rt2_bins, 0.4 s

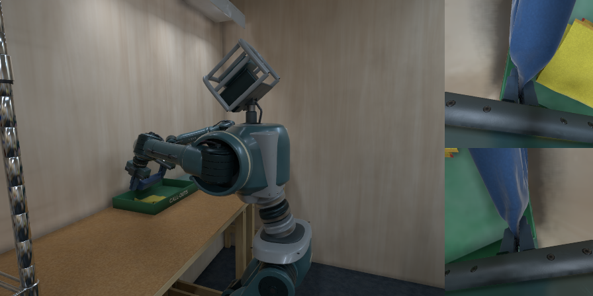R 641 -266 77, 40 0 -92, 92 3 40, 4. L 639 -57 75, 39 1 -92, -92 -3 -39, 5. Base. Camera -269 866 434, 42 -89 -14, -90 -43 -2

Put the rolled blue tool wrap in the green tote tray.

0 130 128 99 128 122 126 255 131 128 100 128 123 127 255 128 128 128
